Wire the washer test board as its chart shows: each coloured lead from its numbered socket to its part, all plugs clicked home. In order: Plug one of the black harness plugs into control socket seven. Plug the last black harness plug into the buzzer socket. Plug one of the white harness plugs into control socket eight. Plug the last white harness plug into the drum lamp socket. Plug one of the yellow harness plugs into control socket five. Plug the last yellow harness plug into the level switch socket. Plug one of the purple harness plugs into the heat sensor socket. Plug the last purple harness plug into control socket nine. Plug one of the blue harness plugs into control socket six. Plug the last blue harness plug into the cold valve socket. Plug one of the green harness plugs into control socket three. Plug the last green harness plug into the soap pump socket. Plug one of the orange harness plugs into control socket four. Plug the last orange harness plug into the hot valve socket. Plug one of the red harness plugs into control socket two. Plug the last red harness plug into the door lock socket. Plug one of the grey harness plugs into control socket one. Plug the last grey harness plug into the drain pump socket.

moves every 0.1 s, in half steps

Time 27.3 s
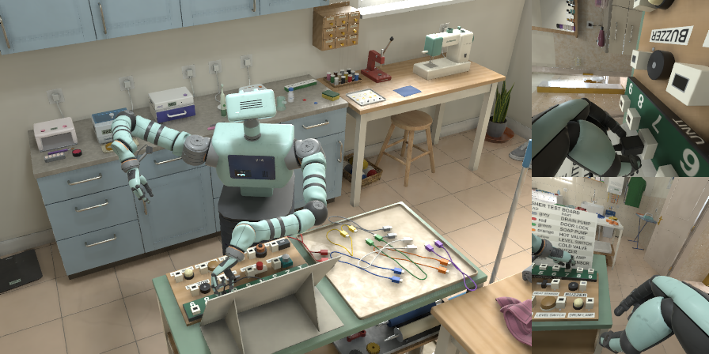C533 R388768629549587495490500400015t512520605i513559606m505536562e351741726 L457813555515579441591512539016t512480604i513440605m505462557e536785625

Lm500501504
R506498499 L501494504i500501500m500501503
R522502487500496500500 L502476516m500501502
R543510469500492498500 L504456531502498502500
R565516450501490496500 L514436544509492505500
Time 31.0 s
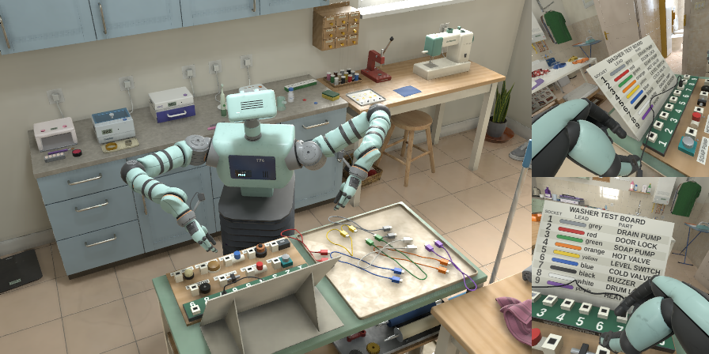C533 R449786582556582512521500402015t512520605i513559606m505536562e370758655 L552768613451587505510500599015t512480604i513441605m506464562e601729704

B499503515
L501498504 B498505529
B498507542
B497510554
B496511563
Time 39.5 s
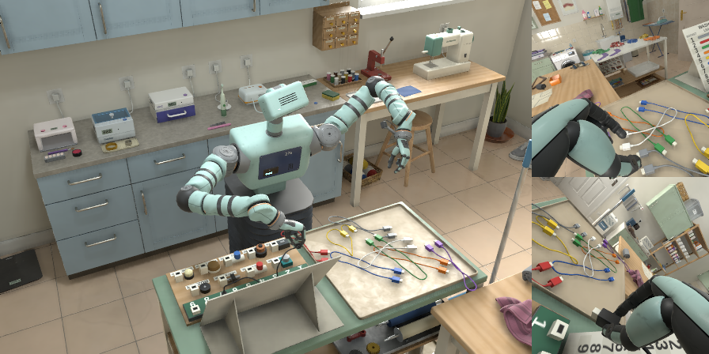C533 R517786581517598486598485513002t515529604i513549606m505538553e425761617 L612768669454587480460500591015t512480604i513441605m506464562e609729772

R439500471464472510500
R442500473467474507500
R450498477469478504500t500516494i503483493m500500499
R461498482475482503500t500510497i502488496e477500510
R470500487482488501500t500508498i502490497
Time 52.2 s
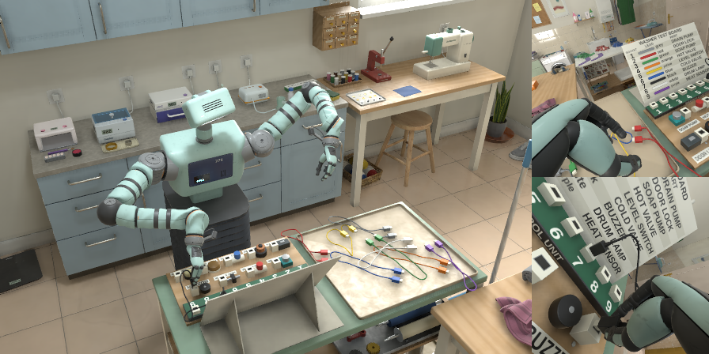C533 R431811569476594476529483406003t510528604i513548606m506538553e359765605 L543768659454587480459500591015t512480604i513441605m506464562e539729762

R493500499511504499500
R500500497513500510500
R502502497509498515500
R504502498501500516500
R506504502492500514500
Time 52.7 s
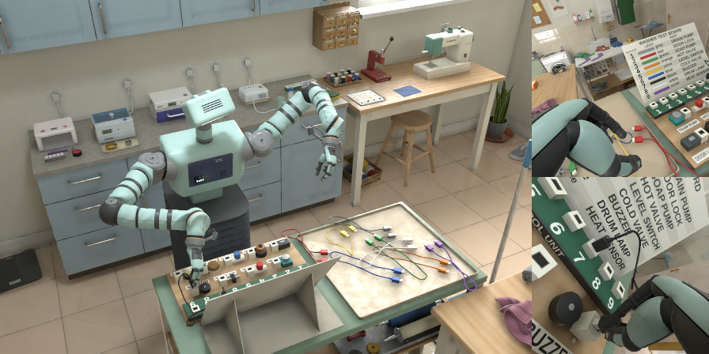C533 R431811568470594483528492404002t510528604i513548606m506538553e363764604 L543768659455587480459500591015t512480604i513441605m506464562e539729762

R505504506488500509500
R504506508489500504500
R498506506491500498500
R494506505496500495500
R493508502t507519493
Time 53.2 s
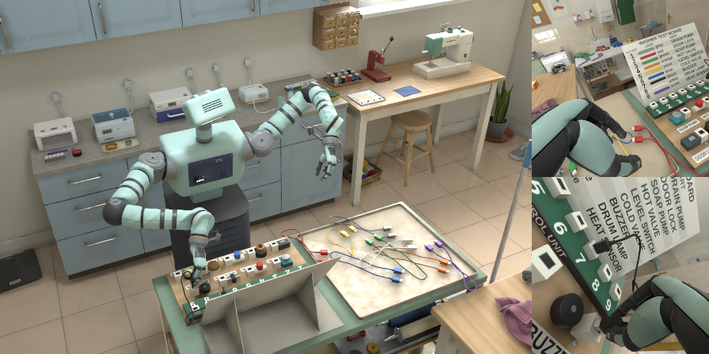C533 R432811569467591475528484405002t508529604i513549606m506538553e364764603 L543768659455587480459500591015t512480604i513441605m506464562e539729762

hold
R497508500
hold
hold
hold
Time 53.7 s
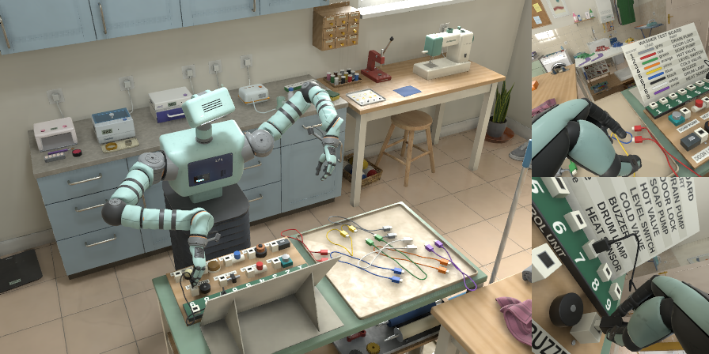C533 R431812569467591475528484405001t508529604i513549606m506538553e364765603 L543768659455587480459500591015t512480604i513441605m506464562e539729762

hold
R498500503500500500500t509517495i504480492
R498492503498500499500t508516495i503482493
R495488504494500488500t507515495
R489484504493500477500t506515495i503483493
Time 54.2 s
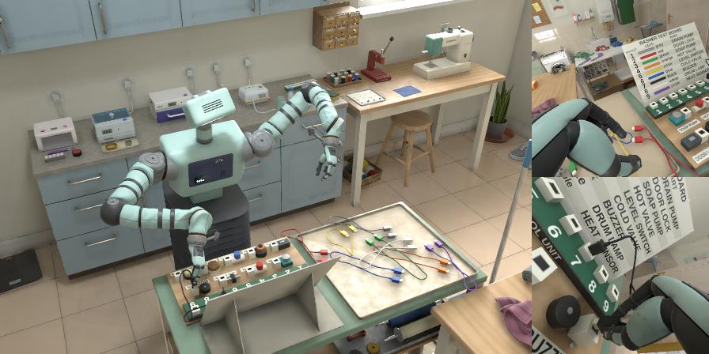C533 R432811569470592473528482406003t512528605i513549606m506538553e363764604 L543768659454587480459500591015t512480604i513441605m506464562e539729762

R489486504494500475500t503511497i502488496
R492490504496500476500t502507498i502492497
R494494501496500479500t501508498i501492497m500500501
R494494498496500482500m500500502
R496496499499498489500t500508498
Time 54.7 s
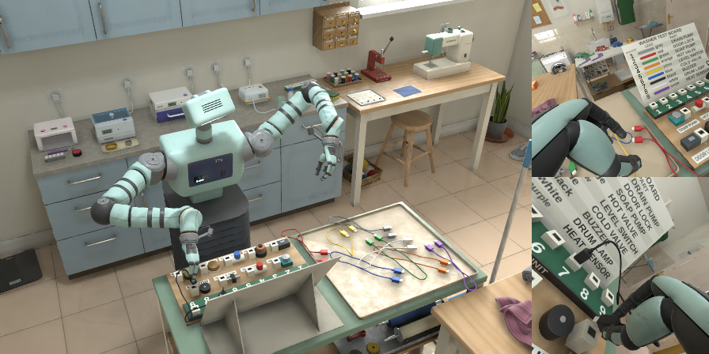C533 R430809569491595469523472407004t513527605i513549606m506538554e354765606 L543768659455587480459500591015t512480604i513441605m506464562e539729762

hold
hold
hold
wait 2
R496498502
hold
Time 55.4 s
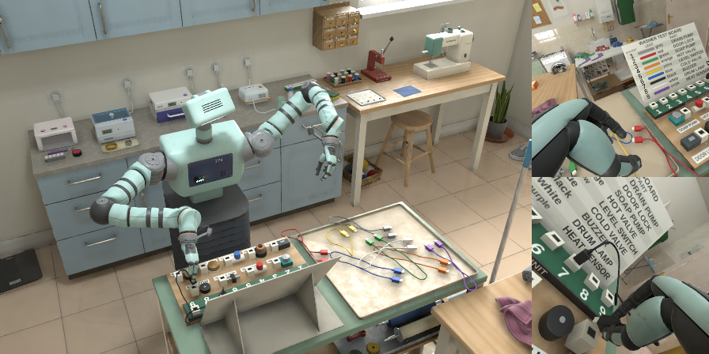C533 R430809569492595469523472407004t512527605i513549606m506538555e353765607 L543768659455587480459500591015t512480604i513441605m506464562e539729762

hold
R499498502
Rt499508498m500499501
R499498502501498506500t500511497i502489497
R500496500501492516500t500512496i502488496m500500499e511490496
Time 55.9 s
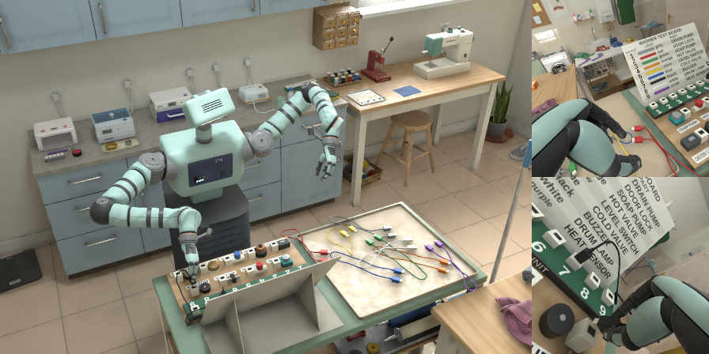C533 R430809569489595469526473407003t511527605i513549606m506537555e353765606 L542768659455587480459500591015t512480604i513441605m506464562e539729762

R500496500500486523500
R500498500502484527500m500501498
R499498502501488521500t502512497
R497498500
hold
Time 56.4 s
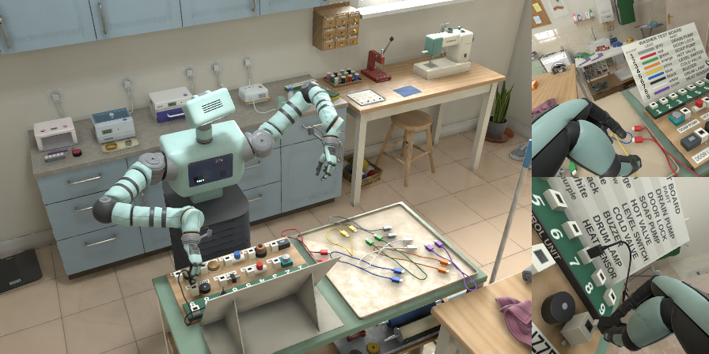C533 R430809568476592468538479410003t510527605i513548606m506538553e356763606 L543768659455587480459500591015t512480604i513441605m506464562e539729762

R499498502500500500500
hold
hold
R499500502497508498500t503511497i502490497
R499502502492516494500t503510497i502491497
R499502502491518493500i501491497
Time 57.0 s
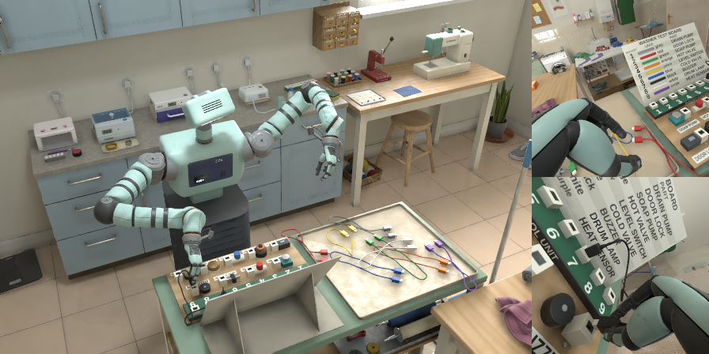C533 R430809568476592467533476409003t511527605i514549606m506538553e358764605 L542768659455587480459500591015t512480604i513441605m506464562e539729762

R499504502492518494500t502509497
R499506502495512496500i501491497m500500501
R498504503
R495502504t501509498i501492498m500499501
R494500505t501508498
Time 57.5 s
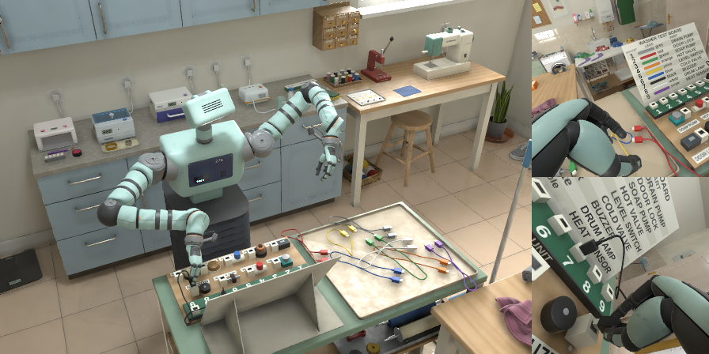C533 R430811568476591466524471407004t511527604i514549606m506538554e360766604 L543768659455587480459500591015t512480604i513441605m506464562e539729762

R494498505503500502500m500500501
R496498502506500505500
R498498496515498507500
R499498492521498509500
R497498490517498508500
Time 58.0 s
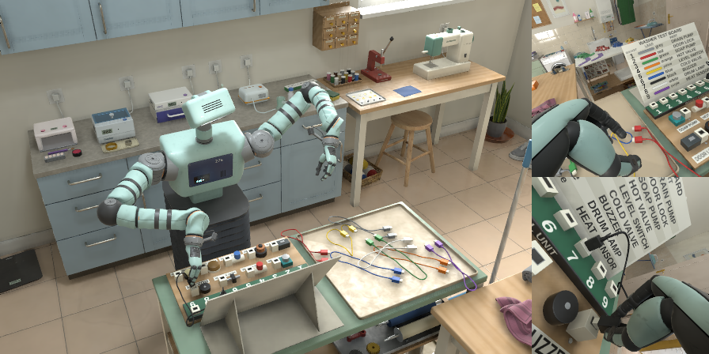C533 R429811568472593475526482405003t510527604i513549606m506538555e361764604 L543768659455587480459500591015t512480604i513441605m506464562e539729762

R498498496509498505500
R500500500499500507500
R503502502493500512500
R505502504491500518500
R508504506491500521500t503509498i502490497
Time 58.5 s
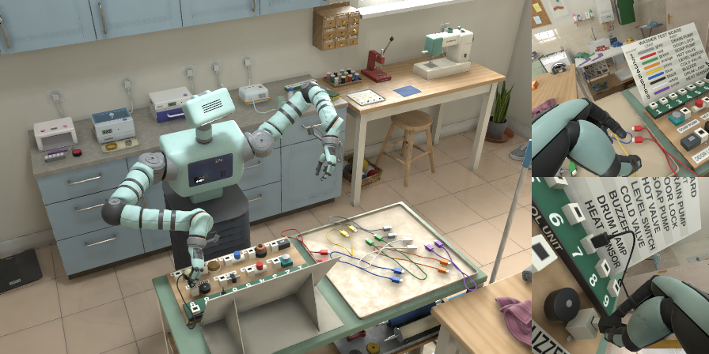C533 R430812568464590476528485405003t510527604i513549606m506538555e365764603 L542768659455587480459500591015t512480604i513441605m506464562e539729762

R508506506493500519500t503510497i502489496m500500499
R506508505493502515500t503511497i502488495
R503504502495500509500t504512497i502487495m500500498
R499502502498500503500t504513496i502485494
Rt505514496
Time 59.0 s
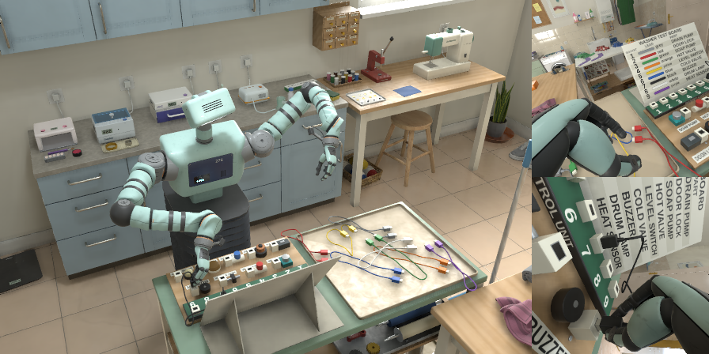C533 R432812568452583470530483406003t509528604i513549606m506538553e371764602 L543768659455587480459500591015t512480604i513441605m506464562e539729762

hold
hold
hold
R499506502493502499500t505517494i503482493
R499508504486502502500t507527488i506473486m500500501
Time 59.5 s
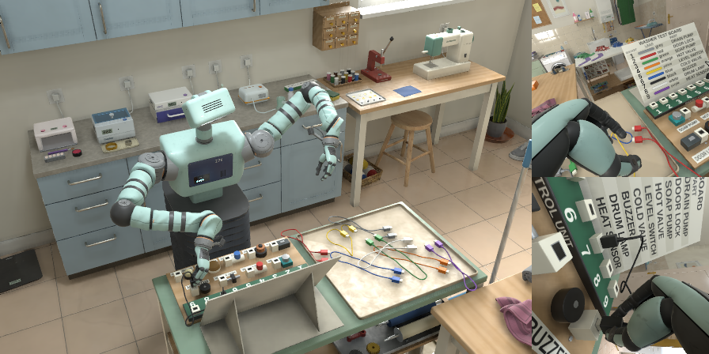C533 R432813568452582469529481406002t509528604i513549606m506538553e372765602 L543768659455587480459500591015t512480604i513441605m506464562e539729762

R496508505490502503500t508534483i507467480
R495510504t509533483i507466479m499500500
R496510502i508466479m500500499
R498510503i507466479
R497510500t511531484
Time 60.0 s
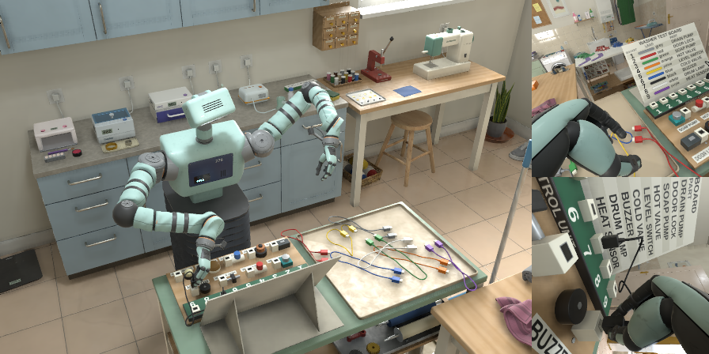C533 R432813569450580465528477407000t507531603i513549606m505538553e374765602 L543768659455587480459500591015t512480604i513441605m506464562e539729762

R496512499
R494514498
hold
R490514500t510531484
R489516501
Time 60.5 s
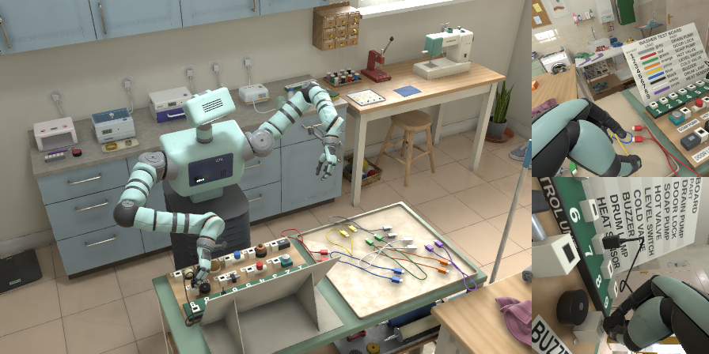C533 R432814569450579465528477407000t506531603i513549606m506538553e374766602 L543768659455587480459500591015t512480604i513441605m506464562e539730762

R490516503
R492516504
R493516502
R495516504
R494516501
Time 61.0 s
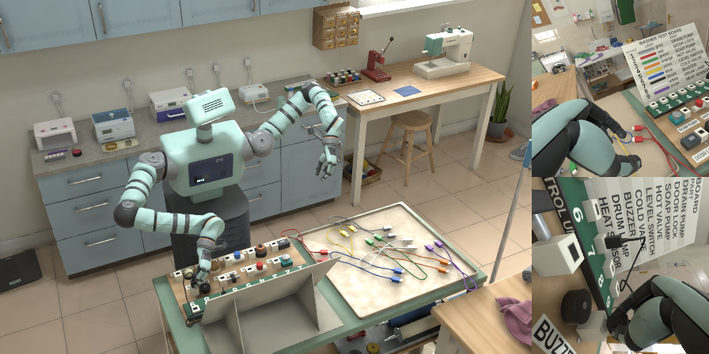C533 R432815569450579465528477407000t504533602i513551606m506538553e374766602 L543768659455587480459500591015t512480604i513441605m506464562e539729762

R491514498
hold
hold
R494506501t510521491i505471486
R496498502t503508498i501489497
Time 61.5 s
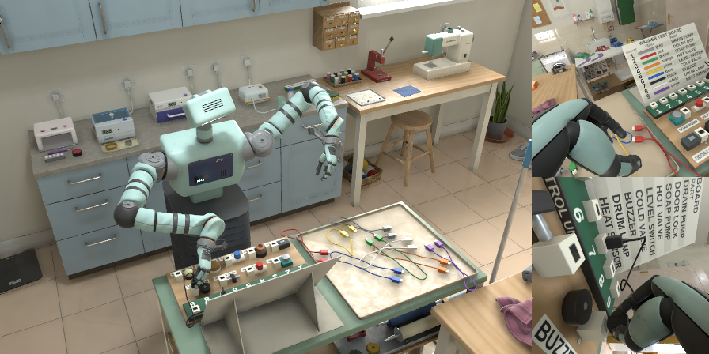C533 R432815569450579465528477407000t503534602i513551606m506538553e374767602 L543768659455587480459500591015t512480604i513441605m506464562e539730762

R496498502t500499500i500501500
R496498502503498500500t500499500
R494494501510494497500t500499500i500501500
R492488497519490495500t501498500i500501500
R492486497522488494500t502494500i500504499m500500501
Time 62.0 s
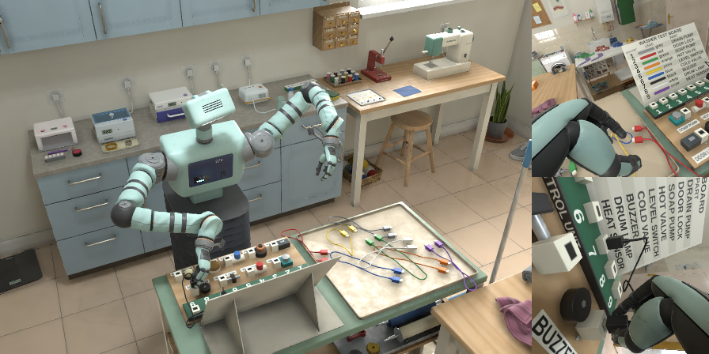C533 R432814569453583470532484407002t503531602i513554607m506538553e371765602 L543768659455587480459500591015t512480604i513441605m506464562e539729762

R492484497522488494500t506488501i500508498m500500502
R492486497524488496500t507489502i499506499m500499506
R494488495521488496500t506494502i499503500m500500505
R495490496512492497500t504498501i500499500m499500505
Rm499500504
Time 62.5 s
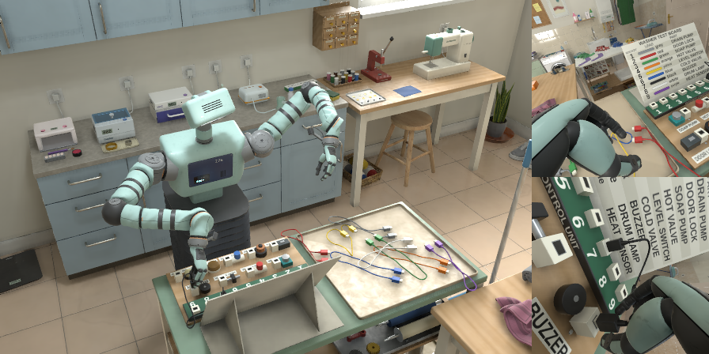C533 R431811568458589481541500409016t511520604i512560606m506537559e364764603 L542768659455587480459500591015t512480604i513441605m506464562e539729762

Rm500500502
Rt501503500i500496500m500500502
Rt501504500i500495500
Rt501504500i500495500
Rt500504500i500494500
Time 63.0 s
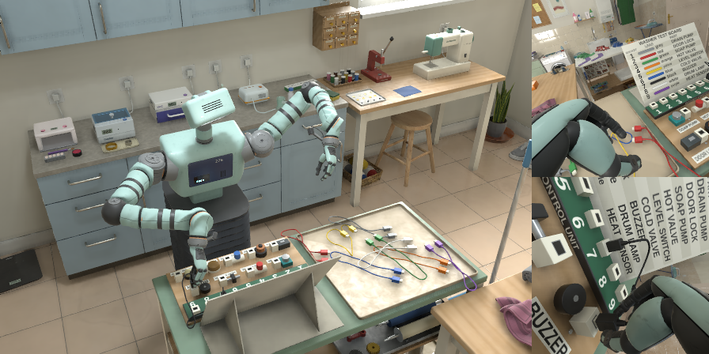C533 R431811568458589481541500409010t513523604i513555606m505537562e364764603 L543768659455587480459500591015t512480604i513441605m506464562e539729762

Rt500503500i500494500
Rt500503500i500494500
Rt500503500i501494499
Rt500502500i500498499
Rt500505499i501493498
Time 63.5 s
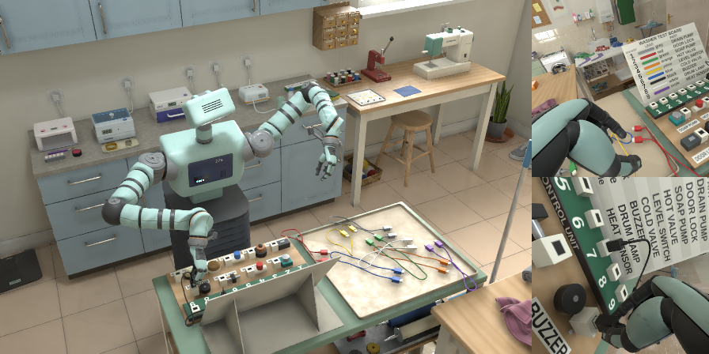C533 R431811568458589481541500409005t513526605i513550606m505537562e364764603 L543768659455587480459500591015t512480604i513441605m506464562e539729762

Rt501511497i502487496m500500497
Rt502516494i503483493
hold
Rt501516494i503483493m500500497
hold
Rm500500497
